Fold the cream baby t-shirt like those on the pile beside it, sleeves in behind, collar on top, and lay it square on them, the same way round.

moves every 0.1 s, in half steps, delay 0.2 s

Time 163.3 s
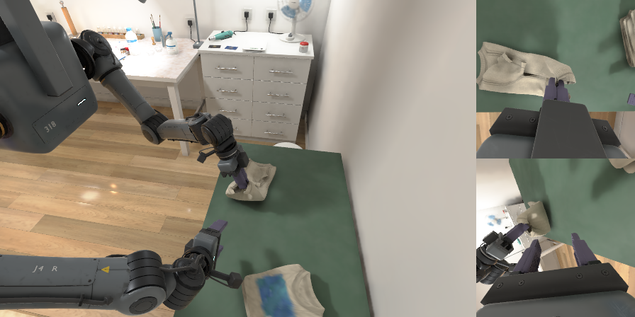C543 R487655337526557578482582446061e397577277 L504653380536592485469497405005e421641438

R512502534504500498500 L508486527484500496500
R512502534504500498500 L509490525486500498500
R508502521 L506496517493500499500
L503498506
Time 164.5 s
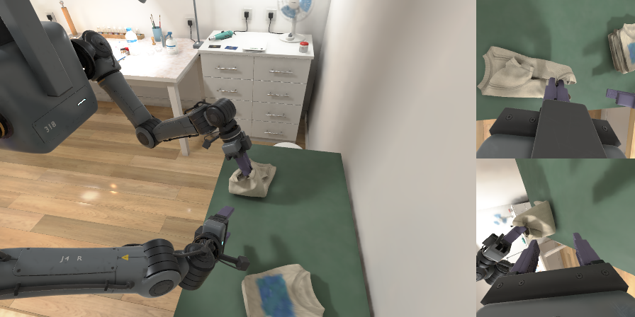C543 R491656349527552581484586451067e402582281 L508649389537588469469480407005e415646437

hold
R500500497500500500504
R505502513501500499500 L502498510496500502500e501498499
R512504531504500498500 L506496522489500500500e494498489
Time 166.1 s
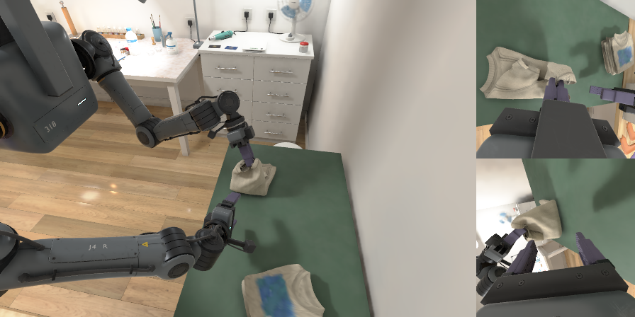C543 R496657360528547584485588455077e407586286 L510648397536583458471467410005e417643436

R511506529504500498500 L506498520490500502500e505492491
R517508543507500498500 L508498527485500505500e502492486
R517506546508500497500 L508500527485500507500e505490489
R515508542508500497505 L508502524487502507500e511488494
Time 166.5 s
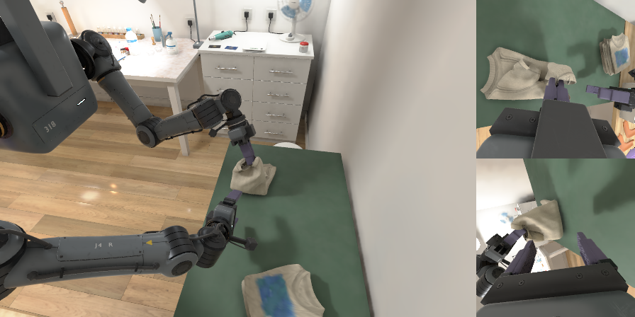C543 R498658365528544585486590458081e409589289 L511648400535581452471461413005e418641434

R515508542508500497500 L508506524489502509500
R514510541508502497503 L508506524489502509500
R514510538508502497500 L506506522487502507500
R514508535507500498500 L506506520487502507500
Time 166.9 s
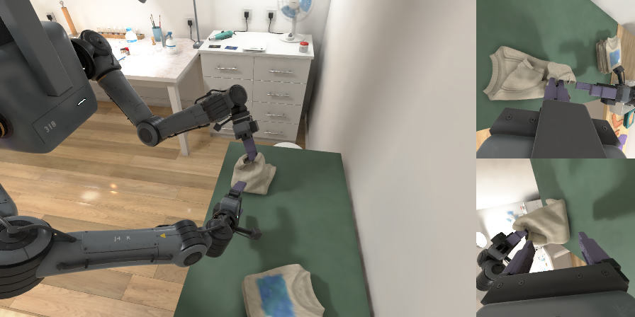C543 R501660374529538588488592464089e413595294 L513649405529578445473451417005e421639433

R512510534507500498500 L506506517490502507500
R512508534506500497504 L506506517492502506500
R511510529506500497500 L505508515492502506500
R509508525506500497500 L505508513492502506500
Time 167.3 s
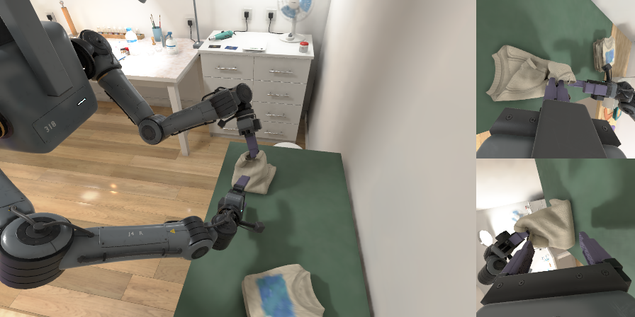C543 R504662382529533590490594469093e416600299 L514650409524575438474444422005e423637433

R506506522504500498500 L504506510493500504500
R506504514503500500500 L502504507494500503500
R502504507
hold
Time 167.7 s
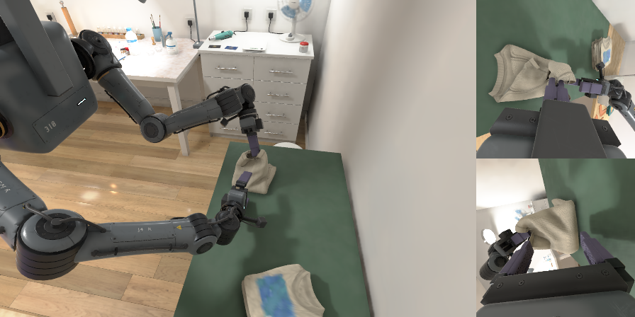C543 R506664387530530591491596472093e417604304 L515652412521572434476439425005e425635433

hold
hold
R501500501 L501498501
R503502506501502499500 L503494503
R503502508 L504492504
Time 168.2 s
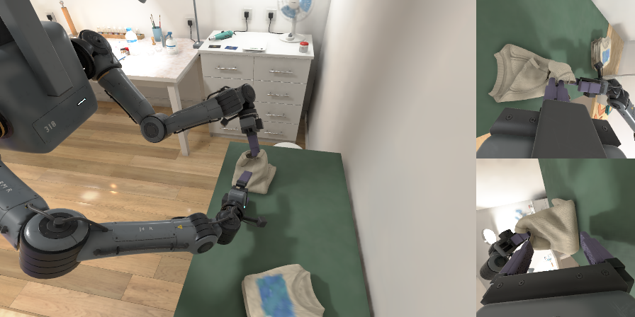C543 R506664387530530591491596472093e417604304 L515652412521572434475438425005e425635433

R503502511503500500500 L504490504499500499500
R505502513504500498500 L504488504499498499500
R505504513504500498500 L504488504
R505504513 L503488506
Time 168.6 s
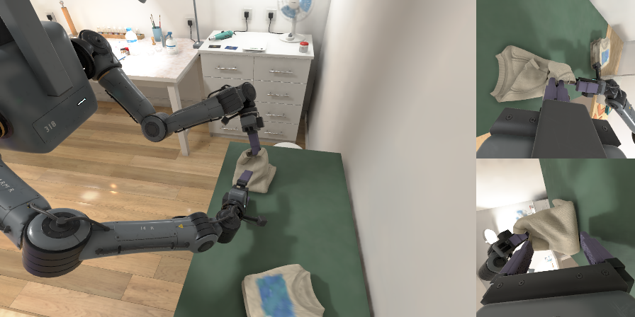C543 R507664389530528591491596474093e418606306 L516650412521572434475438425005e426634433

R506504514503500500500 L504488504499500499500
R507504515504500498500 L504492501
R505504515504500498500 L501494501
R503504514504500498500
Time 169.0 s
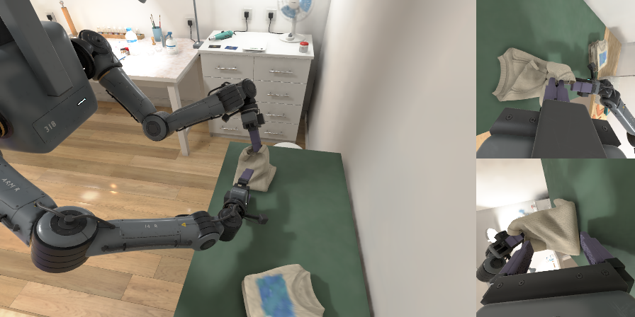C543 R508665392531525592492597476093e418609309 L517647413523571434475438425005e427634434

R505504513
R505504513503500500500
R504502510503500500500
R503502508
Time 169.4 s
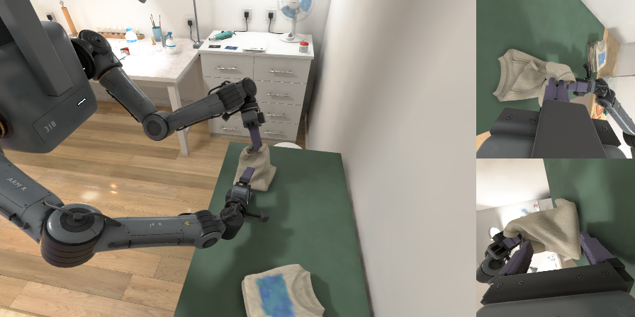C543 R509666395531523592493597479093e419611312 L517647414523571434475438425005e427634434

R503502506501500499500
R502502504
hold
R500498500
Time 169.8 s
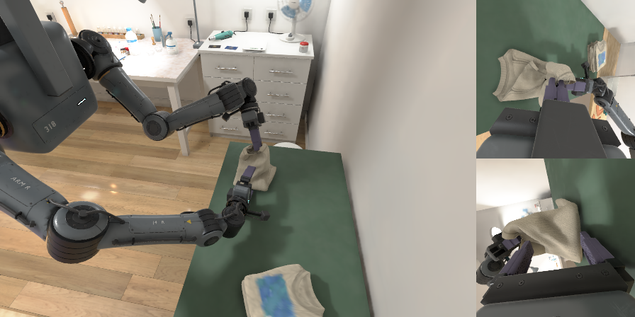C543 R509667396531521593493598480093e419612314 L517647414523571434475438425005e427634434

hold
hold
hold
L500498500
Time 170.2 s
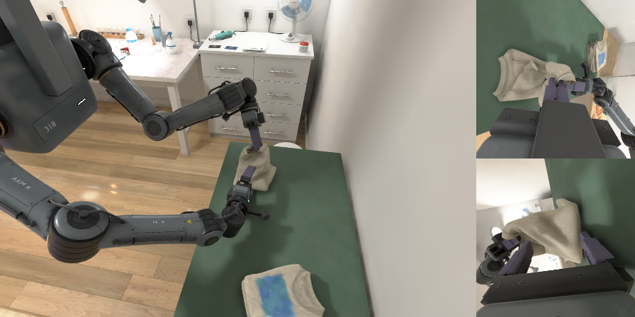C543 R509666397531521593494598480093e419612314 L517647414522571434475438425005e427634434

L500494500501498499500
L500488500500498497500
L499488499
L500488497499498499500
L501486499
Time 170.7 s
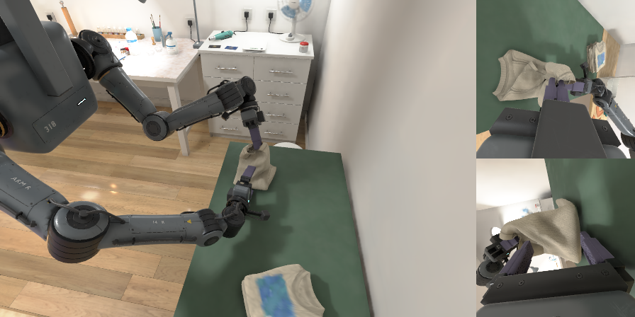C543 R509666397531521593494598480093e419612314 L517645413524571434475439425005e427634434

L500488500499498499500
L500492500
hold
hold
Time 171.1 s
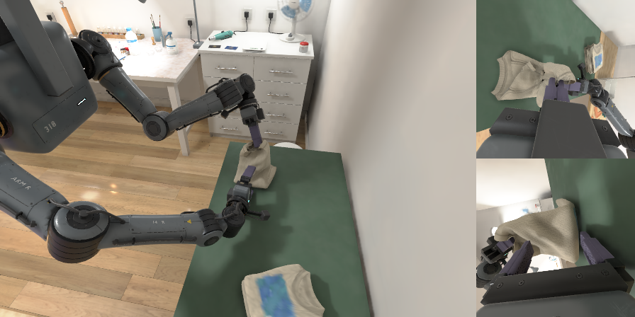C543 R509666397531521593494598480093e419612314 L517642413526570434476438425005e427634434

hold
R502500504
R502500507
R503500508
R503500511
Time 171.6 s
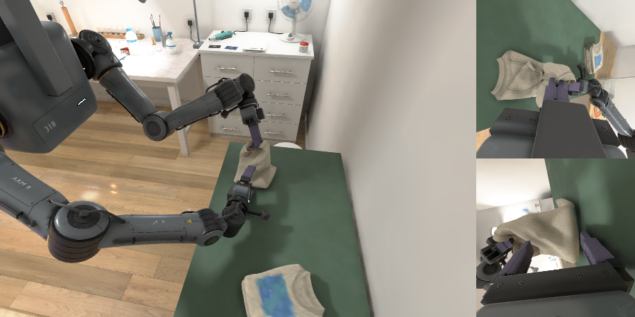C543 R510666397531521593494598480093e420612314 L517642413526570434476438425005e427634434

R503500514
R506500514
R505500513
R503500511
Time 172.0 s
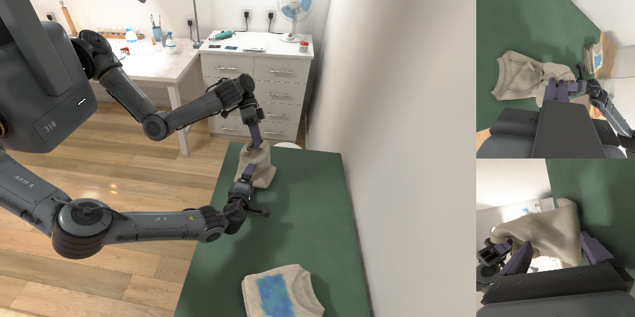C543 R511666400531521593494598480093e420613317 L517642413526570434476438425005e427634434

R503500511 L497506497
R503500508 L497512494
L497518492501502501500
L497520492500502503500
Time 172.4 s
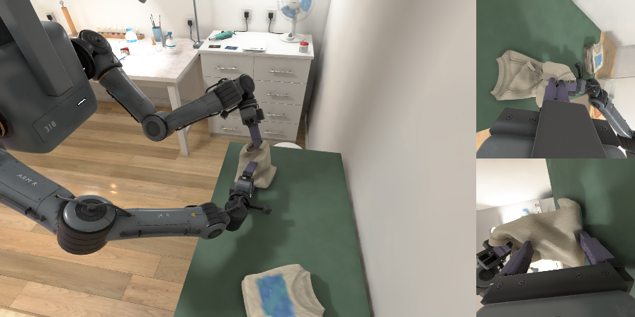C543 R511666402531521593494598480093e421613319 L516643413526570434476438425005e426634433

L498520496500502503500
L499518499500502503500
L500518503497502503500
L500516506494502506500
